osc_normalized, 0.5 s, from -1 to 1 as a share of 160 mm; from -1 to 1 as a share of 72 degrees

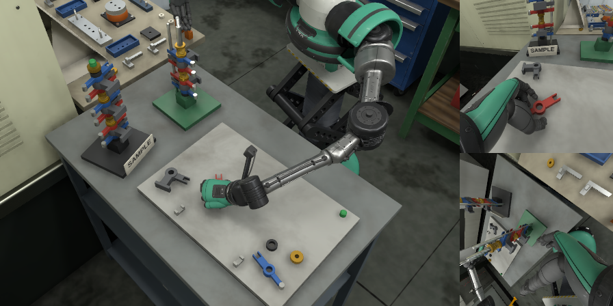R 403 -236 247, -2 99 -17, 40 -15 -90, 96, tips 15 -12 123, 21 106 124, 4 106 125, -13 107 122, -28 104 102. L 591 285 35, -30 -37 -88, -79 61 1, 29, tips 15 -16 124, 15 -77 125, 6 -43 74, -10 -40 66, -21 -39 59. Base. Camera 918 925 1079, -31 -55 -77, -86 50 -1

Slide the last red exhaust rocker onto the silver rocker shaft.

[0.000, 0.000, 0.000, 0.000, 0.000, 0.000, -1.00, 0.000, 0.000, 0.000, 0.000, 0.000, 0.000, 0.000, 0.000, 0.000, 0.000, 0.000, 0.000, 0.000, 0.000, 0.000, 0.000, 0.000, 0.000, 0.000, 0.000, 0.000, 0.61, 0.001, -0.041, 0.000, 0.007, 0.051, 0.001, 0.000, 0.000, 0.000, 0.000, 0.000, 0.000, 0.000, 0.000, 0.000, 0.000, 0.000, 0.000]
